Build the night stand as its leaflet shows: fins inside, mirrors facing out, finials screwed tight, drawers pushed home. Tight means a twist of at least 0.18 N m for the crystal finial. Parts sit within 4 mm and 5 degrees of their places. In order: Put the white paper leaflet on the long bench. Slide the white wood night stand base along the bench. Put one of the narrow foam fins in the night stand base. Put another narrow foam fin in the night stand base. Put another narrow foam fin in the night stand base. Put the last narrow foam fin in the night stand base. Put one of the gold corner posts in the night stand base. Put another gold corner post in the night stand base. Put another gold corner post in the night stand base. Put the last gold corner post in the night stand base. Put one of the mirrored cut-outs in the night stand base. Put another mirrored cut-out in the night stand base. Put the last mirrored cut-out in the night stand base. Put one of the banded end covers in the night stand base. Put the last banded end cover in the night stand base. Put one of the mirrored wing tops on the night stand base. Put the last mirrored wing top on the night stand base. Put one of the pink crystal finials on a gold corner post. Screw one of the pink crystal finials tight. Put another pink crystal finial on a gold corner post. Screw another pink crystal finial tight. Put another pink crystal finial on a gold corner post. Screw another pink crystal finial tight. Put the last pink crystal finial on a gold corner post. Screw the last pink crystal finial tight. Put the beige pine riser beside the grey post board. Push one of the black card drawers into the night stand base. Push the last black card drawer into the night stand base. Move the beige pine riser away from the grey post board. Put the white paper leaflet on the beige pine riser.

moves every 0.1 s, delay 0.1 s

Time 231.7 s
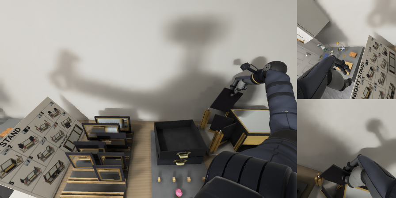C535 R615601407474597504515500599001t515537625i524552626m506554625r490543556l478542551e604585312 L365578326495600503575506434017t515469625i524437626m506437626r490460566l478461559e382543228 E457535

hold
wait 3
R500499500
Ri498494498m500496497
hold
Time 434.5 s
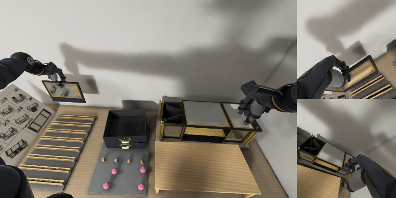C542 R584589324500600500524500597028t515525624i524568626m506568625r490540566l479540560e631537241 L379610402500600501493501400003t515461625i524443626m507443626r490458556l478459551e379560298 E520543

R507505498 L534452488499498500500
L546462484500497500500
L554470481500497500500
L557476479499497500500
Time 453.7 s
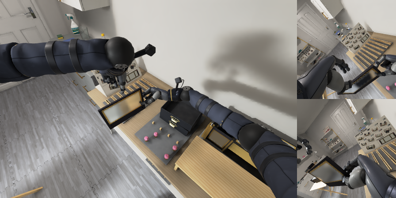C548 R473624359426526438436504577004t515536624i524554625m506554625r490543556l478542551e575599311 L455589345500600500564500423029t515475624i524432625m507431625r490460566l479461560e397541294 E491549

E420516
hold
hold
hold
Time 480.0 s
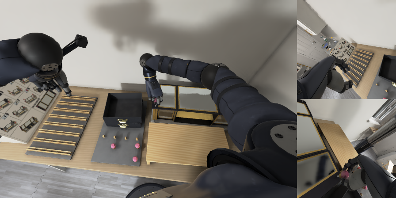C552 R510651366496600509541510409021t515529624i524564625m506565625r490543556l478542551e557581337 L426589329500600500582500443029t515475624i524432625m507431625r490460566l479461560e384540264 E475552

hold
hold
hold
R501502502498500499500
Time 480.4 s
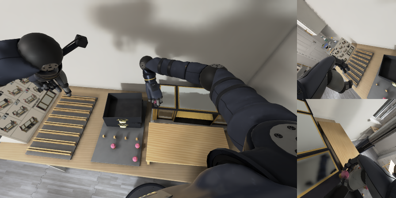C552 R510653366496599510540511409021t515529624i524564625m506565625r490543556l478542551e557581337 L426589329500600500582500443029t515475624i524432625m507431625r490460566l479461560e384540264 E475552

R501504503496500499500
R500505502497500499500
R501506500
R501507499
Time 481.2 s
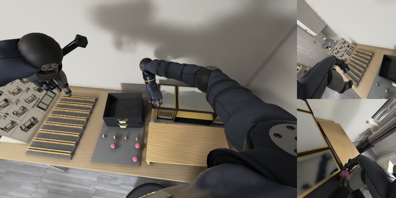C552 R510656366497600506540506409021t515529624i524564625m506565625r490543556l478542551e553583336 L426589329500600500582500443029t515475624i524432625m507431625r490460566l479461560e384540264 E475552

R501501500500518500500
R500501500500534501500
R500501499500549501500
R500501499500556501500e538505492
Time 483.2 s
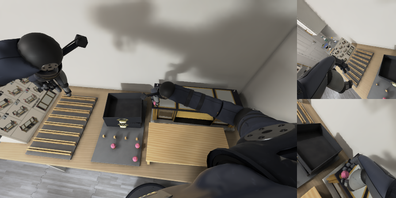C552 R510656366500600494491506599021t514529624i524564625m506565625r490543556l478542551e585609307 L426589329500600500582500443029t515475624i524432625m507431625r490460566l479461560e384540264 E475552

R500500500500524499500
R500500500500511499500
hold
hold
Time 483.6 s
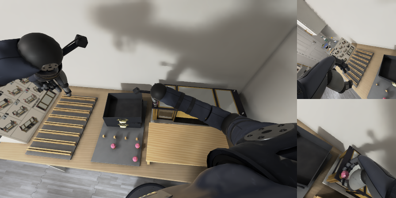C552 R510656366499600494513506599021t514529624i524564625m506565625r490543556l478542551e579613307 L426589329500600500582500443029t515475624i524432625m507431625r490460566l479461560e384540264 E475552

Rt504513497i498489497m501495498
R500501500499500500500t503509498i499493498m501496499
R500500500497500500500t501503500i500498500m500499500
R501500500496498501500t500499500i500501500m499501500
R501500500497491501500t500498500i500502500m499502500
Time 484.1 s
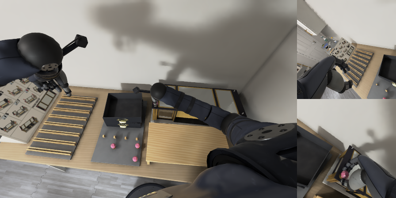C552 R510656366499600492513508599022t514528625i524564626m506565625r490543556l478542551e579612307 L426589329500600500582500443029t515475624i524432625m507431625r490460566l479461560e384540264 E475552

R500501500499481500500t500497500i499503500m500504500
R500501500499464500500t500496500i500505500m500505500
R500500499499450500500t500495500i500506500m500505500r500499502l500499501
R501499500500445501500r500498506l501498505
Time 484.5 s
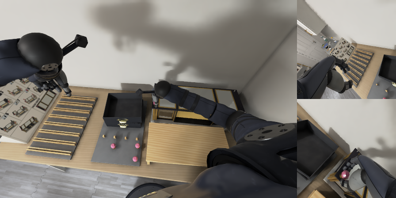C552 R510657366502599489483511598029t514525625i524568626m506569625r490543556l478542551e585609308 L426589329500600500582500443029t515475624i524432625m507431625r490460566l479461560e384540264 E475552

R500498500500446501500t501498500m501501500r500498504l500498504e522461520
R499498500500450501500r500498506l501498506e515454527
R500499502500455501500r500499505e506459526
R501499501500458501500l501500503e497473520
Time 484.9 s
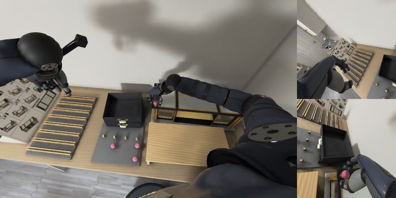C552 R510657366510599495414512550036t515522625i524572626m506572625r490540563l479539557e593589319 L426588329500600500582500443029t515475624i524432625m507431625r490460566l479461560e384540264 E475552

R501499501500458501500r500500502
R501499500499457501500l500500501
R500500499499453501500
R499499500500447500500
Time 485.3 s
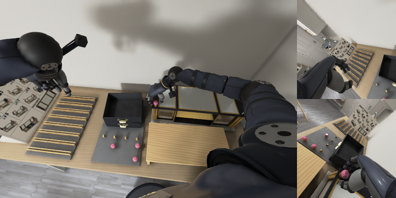C552 R511656366511599500401511498036t515522625i524572626m506572625r490540566l479539559e590587323 L426588329500600500582500443029t515475624i524432625m507431625r490460566l479461560e384540264 E475552

R499499500500444500500
R499500500500443500500
R500500500500442500500e457495518
R500499500500442499500
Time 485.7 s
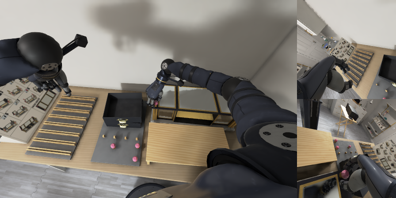C552 R510656366506599508440510420036t515522625i524572626m506572625r490540566l479539559e570588331 L426588329500600500582500443029t515475624i524432625m507431625r490460566l479461560e384540264 E475552

R501499500500442499500
R501500500500442499500t500501500i500498500m500499500
R501500501501452499500t500510500i500494500m500491500
R500500501501468499500t500508500i500494500m500490500
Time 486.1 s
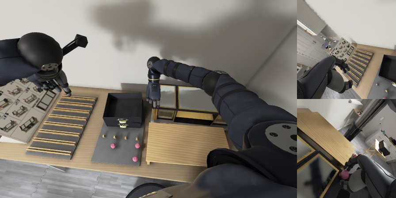C552 R510656366498599510510510401036t515522625i524572626m506572625r490540566l479539559e559586335 L426588329500600500582500443029t515475624i524432625m507431625r490460566l479461560e384540264 E475552

R501500500500484499500i500494500m500495500
R501500500t500500499i500498499
R501500501501505499500t501512496i499494498m500494497r500500499l500500499
R500500501501513499500t502522493i498490497m499490496r500500497l501500497e504498500
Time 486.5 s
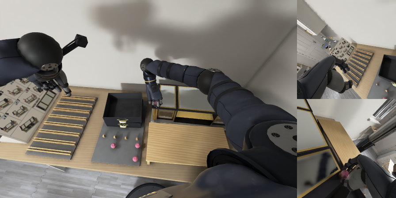C552 R510656366496600509539510408024t515528624i524566625m506565626r490540566l479539559e556585336 L426588329500600500582500443029t515475624i524432625m507431625r490460566l479461560e384540264 E475552

R500500501500527500500t503528490i498486496m499486494
R501500500500543500500t504529488i498485495m499485493r500500497l501501497
R501500500501553500500t504528489r500500497l500500497
R501500500501556500500t504527490m500486494l500500498e536505490
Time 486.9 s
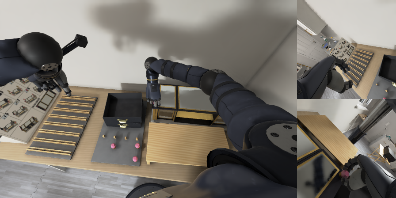C552 R510656366501599510492510401020t515531624i524566625m506565625r490540562l479539556e563587334 L426588329500600500582500443029t515475624i524432625m507431625r490460566l479461560e384540264 E475552

R501499500500557501500t503526490r500500497l500500498
R500500500500557501500t503525491i498487496m500487495l500501498
R500500500500557500500t503524491i498488496r500501497l500501498
R501500500501556500500t503522492i498488497m499488495l500501498e542496483
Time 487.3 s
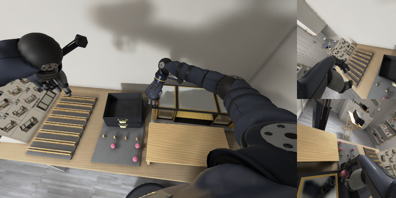C552 R510657366509599506421511439020t514530624i525565625m507565625r490540559l479540553e579589327 L426589329500600500582500443029t515475624i524432625m507431625r490460566l479461560e384540264 E475552

R501500500501553500500i498489497
R500500499501549501500t503521493m499489496r499501499l500501499
R500500499500547501500t503520493e522500485
R500500499500545501500r500501499e514513481
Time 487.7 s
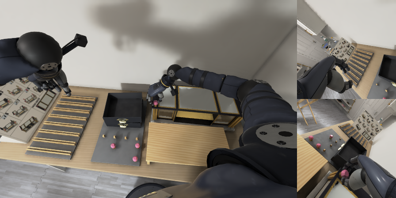C552 R510656366511599500401511502020t515530624i525566625m506565625r490541557l478541551e590586323 L426588329500600500582500443029t515475624i524432625m507431625r490460566l479461560e384540264 E475552

R499500499501544500500i498489497r500502499e507526477
R498499499501547499500e497539473
R499500499500553499500e487544473
R500500500500556500500
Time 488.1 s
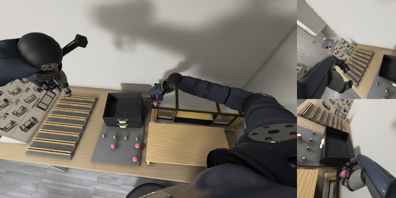C552 R510656366507599492431511571021t514530624i524565625m506565625r490543556l478541551e591601311 L426588329500600499582500443029t515475624i524432625m507431625r490460566l479461560e383540264 E475552

R500499500501557499500
R499499500501547499500
R499499500501532499500
R499499500500517499500
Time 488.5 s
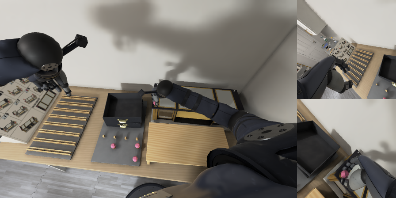C552 R510657366500599489496510599021t514530624i524565625m506565625r490543556l478541551e582612306 L426588329500600500582500443029t515475624i524432625m507431625r490460566l479461560e384540264 E475552

Rt505521493i498490497
hold
hold
hold
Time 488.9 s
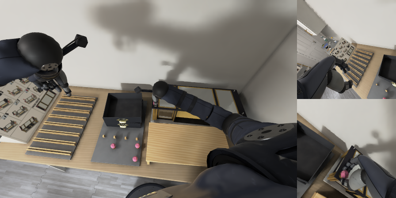C552 R510657366499599489506511599021t515529624i524565625m506564625r490543556l478541551e580613306 L426588329500600500582500443029t515475624i524432625m507431625r490460566l479461560e384540264 E475552

Rt502515496i499493498m500493498
R499499500500498500500t501504499i500498499m500498499
R499499500500491500500t500499500i500501500m500501500
R499499499500482500500t500498500i500502500m500502500
R499499499500466500500t500497500i500503500m500504500
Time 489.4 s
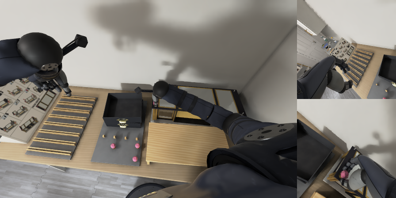C552 R510656366500599490500510599023t515528624i524566625m506565625r490543556l478541551e581612307 L426588329500600500582500443029t515475624i524432625m507431625r490460566l479461560e384540264 E475552

R500500499499452500500t500496500i500504500m500505500
R500500499499447500500t500495500i500505500m500506499r500500503l501498503
R500500500500446501500m500504500r500499504l500498505e520464519
R500499500500449501500r500498507e513458526
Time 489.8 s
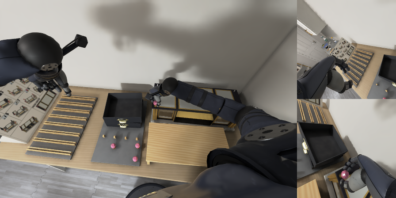C552 R510656366508599492434512575034t515523624i524571625m506572625r490543558l479540553e592599312 L426588329500600500582500443029t515475624i524432625m507431625r490460566l479461560e384540264 E475552

R502499501500453501500r500499504e505461526
R502500501499455501500r500500503l501500502
R501500501499456501500r500500502
R500500499499455501500l500500502
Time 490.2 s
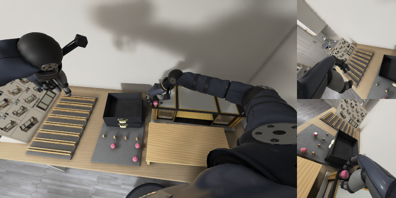C552 R510656366511599498402511515036t515522624i524572625m506573626r490542563l479539557e590589321 L426588329500600500582500443029t515475624i524432625m507431625r490460566l479461560e384540264 E475552

R500499499500451500500l500500502
R500499500500446500500r500499501e466499519
R499500500500444500500
R499500500500444500500r500499501
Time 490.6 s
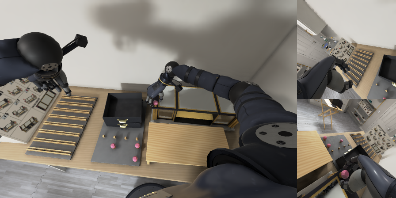C552 R510656366508599506418510444037t515521624i524572625m506573626r490541565l478539559e577589328 L426588329500600500582500443029t515475624i524432625m507431625r490460566l479461560e384540264 E475552

R500500499500443499500
R501500500500443499500r500500501e460489516
R501500500500443499500
R501499501500445499500t500503500i500497500m500496500
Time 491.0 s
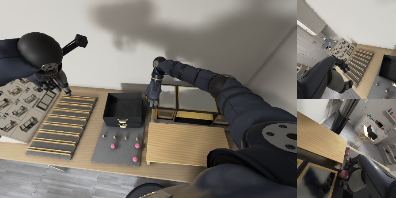C552 R510656366502599510476510403037t515521624i524572625m506573626r490540566l478539559e564587333 L426588329500600500582500443029t515475624i524432625m507431625r490460566l479461560e384540264 E475552

R501500500500458499500t500511500i500489500m500489500
R501500500501474499500t500507499i499497500m500497499r500500499
R501500500501488499500t500501500i499498500m500498500r500499500
R501500501500497499500t500505499i499495499m500496499
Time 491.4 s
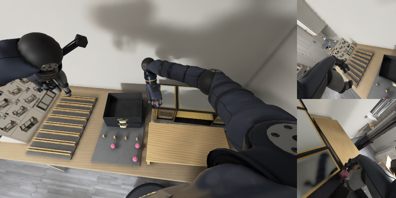C552 R510656366495599510538511408025t515528624i524568626m506567625r490540566l478539559e556585335 L426588329500600500582500443029t515475624i524432625m507431625r490460566l479461560e384540264 E475552

R501500500500507499500t501517495i499489497m500489497r500500498l500500498
R500500500500517500500t503528490i498484495m499485494r500500497l501500497
R500500501500533500500t504530488i498484495m499484493r500500497e513501498
R500500500501549500500r500500497l501501498
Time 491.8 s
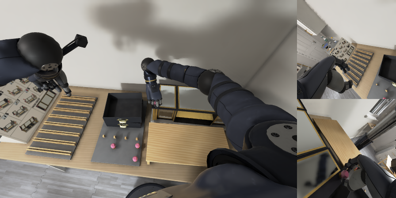C552 R510656366497599510529510405021t515530624i524565625m506565625r490540564l479539557e556586335 L426588329500600500582500443029t515475624i524432625m507431625r490460566l479461560e384540264 E475552

R500500500501557500500t504528489r500500497l501501498
R500500500500559500500t504526489i498486495m500486494r500500497l500500498
R500500500500559500500t504525491i498487496m500487495r500500497l500500498e542504485
R500500500501559500500t504523491m500488495l500500498
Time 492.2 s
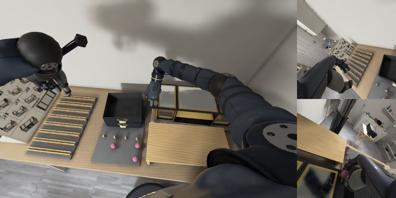C552 R510656366507599508444511418020t514530624i524564625m506565625r490540560l479540554e573588330 L426588329500600500582500443029t515475624i524432625m507431625r490460566l479461560e384540264 E475552

R500500500501559501500t504522492i497488496r500501498l500501498
R501500500501557501500t504521493i497489497m500489496r500501498l500501498
R501500500501553501500
R500500500500548500500t503520493i498489497r499501499l500501499
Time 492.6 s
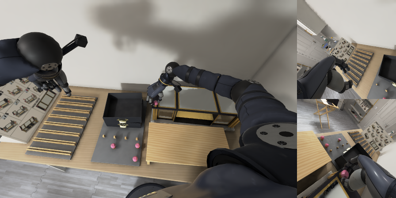C552 R510656366511599501401511488020t515530624i524565625m506565625r490540557l479541552e589588323 L426588329500600500582500443029t515475624i524432625m507431625r490460566l479461560e384540264 E475552

R500500500500546500500m499490496e517504485
R499500499501546500500t503520494r500502499e510521479
R499500499501547500500e500538472
R500500500500550500500e489545471
